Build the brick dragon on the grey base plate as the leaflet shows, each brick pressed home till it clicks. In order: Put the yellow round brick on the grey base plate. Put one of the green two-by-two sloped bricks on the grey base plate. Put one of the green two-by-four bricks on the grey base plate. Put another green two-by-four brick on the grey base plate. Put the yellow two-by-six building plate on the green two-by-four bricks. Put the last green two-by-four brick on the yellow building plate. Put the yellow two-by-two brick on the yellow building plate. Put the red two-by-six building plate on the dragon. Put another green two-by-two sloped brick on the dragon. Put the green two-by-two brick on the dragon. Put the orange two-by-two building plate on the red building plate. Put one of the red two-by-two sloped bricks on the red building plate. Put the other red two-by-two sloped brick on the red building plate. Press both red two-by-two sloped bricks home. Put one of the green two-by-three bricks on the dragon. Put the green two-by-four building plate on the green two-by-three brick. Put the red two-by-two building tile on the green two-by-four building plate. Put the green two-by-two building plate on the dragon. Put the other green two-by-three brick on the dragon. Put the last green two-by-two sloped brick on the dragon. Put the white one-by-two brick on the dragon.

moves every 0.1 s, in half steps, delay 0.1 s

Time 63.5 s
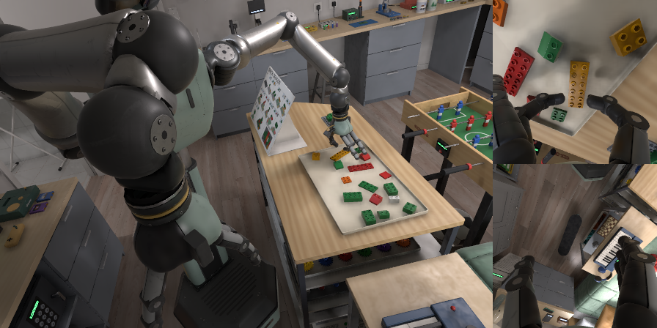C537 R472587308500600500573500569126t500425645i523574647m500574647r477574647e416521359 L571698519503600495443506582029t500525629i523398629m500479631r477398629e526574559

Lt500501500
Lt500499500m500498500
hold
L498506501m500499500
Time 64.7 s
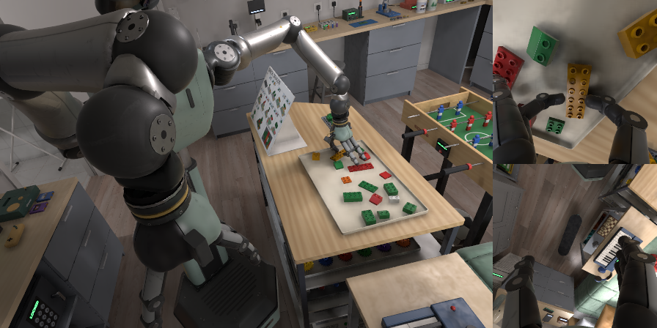C537 R472587308500600500573500569126t500425645i523574647m500574647r477574647e416521359 L571705519503600495443506582027t500523629i523398630m500479630r477398630e529578557

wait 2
Lt500497500m500503500
Lt500495500m500505500
hold
Lt500496500m500505500
Lt500497500m500505500
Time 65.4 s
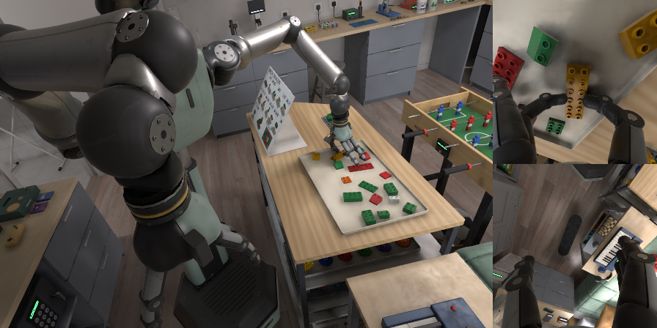C537 R472587308500600500573500569126t500425645i523574647m500574647r477574647e416521359 L571705519503600495443506582019t500520629i523398630m500483630r477398630e529578557

Lt500497500m500505500
Lt500500499m500502499r500499499
Lt500498498i500501501m500505497r500501501
Lt500497497i500505504m500508495r500505504
Lt500496497i500508507r500508506
Lt500494497m500509496r500507506
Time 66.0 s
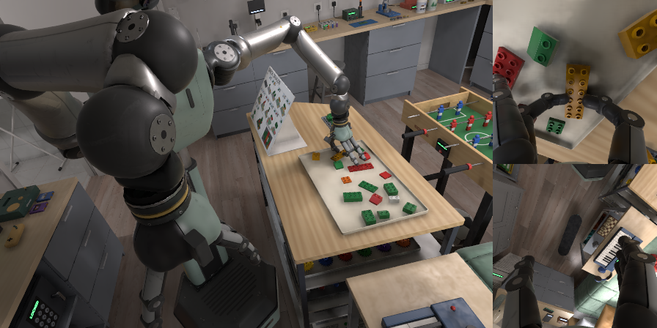C537 R472587308500600500573500569126t500425645i523574647m500574647r477574647e416521359 L571705519503600495443506582017t500520629i523402634m500485630r477403634e529578557

Li500506505r500506505
Li500507505r500507504
Li500506504
L496498502
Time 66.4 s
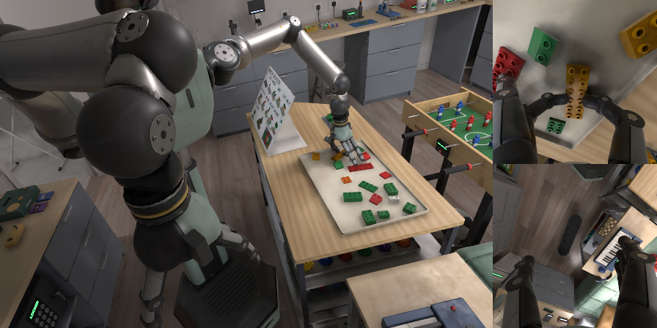C537 R472587308500600500573500569126t500425645i523574647m500574647r477574647e416521359 L571704519503600494443507582017t500519629i523408638m500485631r477413641e529577557

L495496503
L495492503
L496486502
L498474501
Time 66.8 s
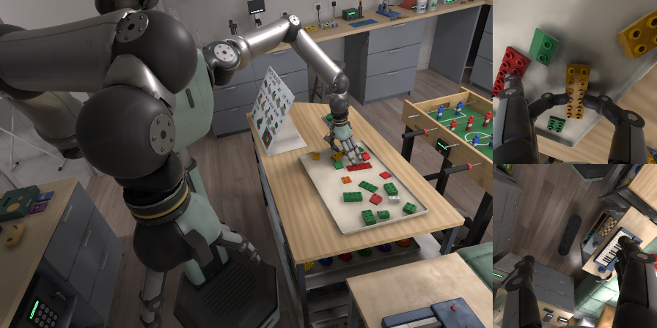C537 R472587308500600500573500569126t500425645i523574647m500574647r477574647e416521359 L571703519503600494443506582017t500519629i523413641m500485631r477417644e528576557

L499458503
L499454516502510499500
L502460538500532500500
L507476555500548500500e482486516
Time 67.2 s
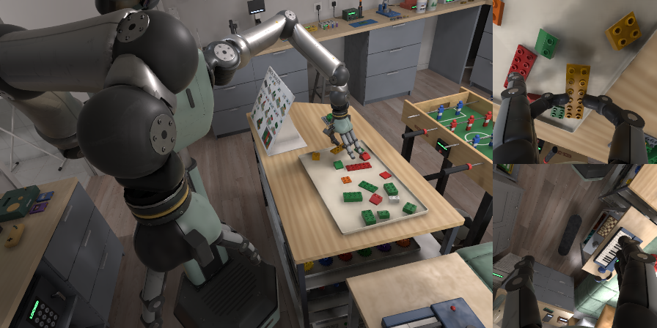C537 R472587308500600500573500569126t500425645i523574647m500574647r477574647e416521359 L571695522503600495449506586017t500519629i523415642m500485631r477417644e525573560

L509490565500554500500
L509496568500556500500
L506498567500556500500
L508498566499558498500
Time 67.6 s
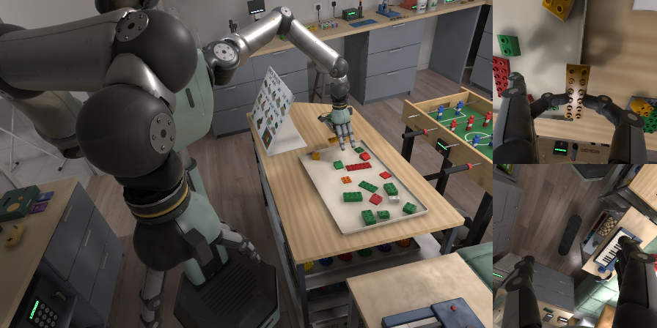C537 R472587308500600500573500569126t500425645i523574647m500574647r477574647e416521359 L573693536501600494487506599017t500519629i523415642m500485631r477417644e522570562

L509496568499558498500
L509496568500558500500
L509498568500558500500
L508498566500558500500
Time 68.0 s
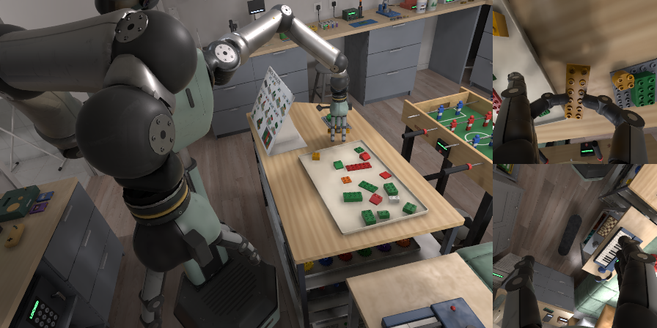C537 R472587308500600500573500569126t500425645i523574647m500574647r477574647e416521359 L576693553498600494536506593017t500519629i523415642m500485631r477417644e522568562

L508496566499556498500
L509496568501556497500
L509498568502558499500
L508498566500558500500
